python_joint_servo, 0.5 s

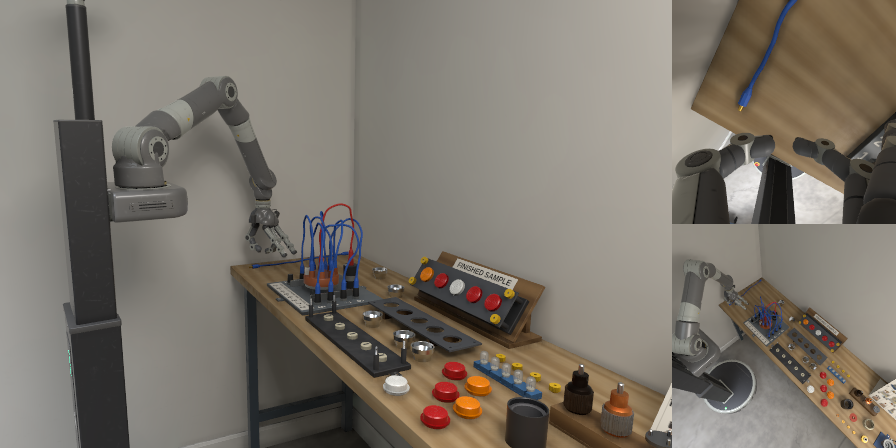R joints -34 58 -1 90 -9 39 84, 549 316 73, -2 -2 -100, 46 -89 1, 21, tips 0 -23 158, 30 125 157, 0 21 160, -30 124 157. Torso joints 978. Base. Camera -228 -1531 558, 51 84 -18, 86 -51 1
arm.servo_j([-0.590, 1.015, -0.020, 1.570, -0.149, 0.683, 1.470])
arm.gripper.move(0.021)
arm.move_thumb(0.000, -0.023, 0.158)
arm.move_index(0.030, 0.125, 0.157)
arm.move_middle(0.000, 0.021, 0.160)
arm.move_ring(-0.030, 0.124, 0.157)
torso.move(0.978)
base.move(0.000, 0.000, 0.000)

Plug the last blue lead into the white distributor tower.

arm.servo_j([-0.728, 1.155, -0.114, 1.398, 0.007, 0.695, 1.835])
arm.gripper.move(0.020)
arm.move_thumb(0.000, -0.023, 0.157)
